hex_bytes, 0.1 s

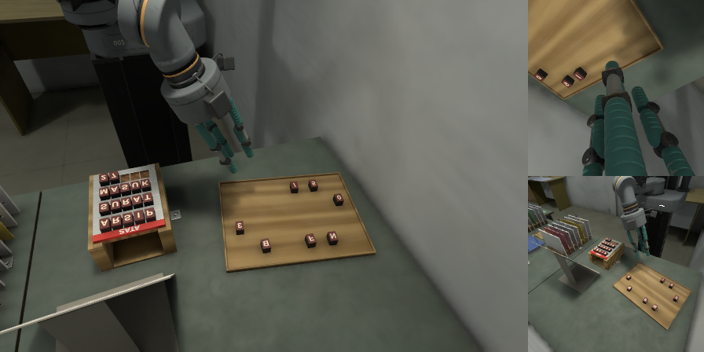R -33 441 488, 38 92 8, -90 39 -20, 39. Camera 562, 4 71 70, 100 -5 0

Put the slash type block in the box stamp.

80A7078C47E781281DB2F
